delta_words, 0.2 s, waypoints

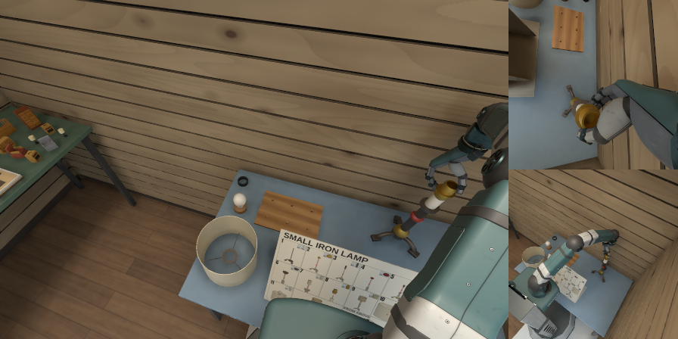R 586 599 416, 30 80 -53, -40 60 69, 47, tips 15 15 124, 24 76 125, 7 79 125. Base. Camera 1692, 0 78 63, 100 0 0

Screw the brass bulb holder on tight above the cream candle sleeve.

R right 1 cw 28 tipright 1 close 15t501514498i499494499m500491498 B500500500
